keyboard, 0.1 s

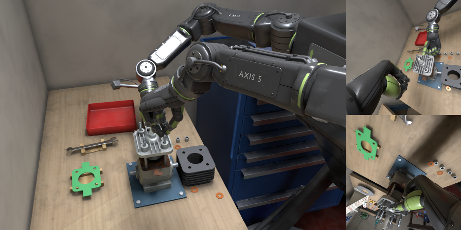R -67 572 716, 17 -1 -99, 5 100 0, 6, tips 22 18 128, 19 34 77, 6 44 74, -10 40 66, -22 39 59. L -21 426 549, 0 100 0, 86 0 -52, 0, tips 15 -40 120, 25 -50 126, 5 -48 125, -10 -43 55, -22 -42 50. Base. Camera 706, 0 57 82, 100 0 0

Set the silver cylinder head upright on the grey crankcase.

R> a1 e1 thumb -1 0 0 L> thumb 1 -6 -2 index -1 4 -1 middle -1 3 -2 ring 0 0 1 little 0 0 1
